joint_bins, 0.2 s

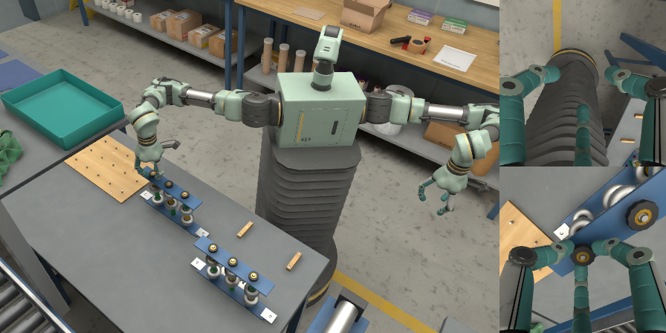R joints 103 124 -86 122 -139 135 148, 132 -578 169, 0 0 -100, 94 -35 0, 25, tips 0 -20 146, 17 11 146, -20 9 147. L joints 111 67 -93 123 -117 123 9, 376 329 238, 0 0 -100, 100 -9 0, 60, tips 0 37 146, 33 -19 146, -33 -19 147. Torso joints 350. Base. Camera 1084 -381 1136, -70 10 -70, 10 99 5

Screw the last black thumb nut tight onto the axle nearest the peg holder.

136 128 125 128 119 138 159 50 128 124 129 132 130 129 125 131 129 128 128 128 128 128 128 128 107 128 128 128 128 128 128 128 128 128 128 128 128 128
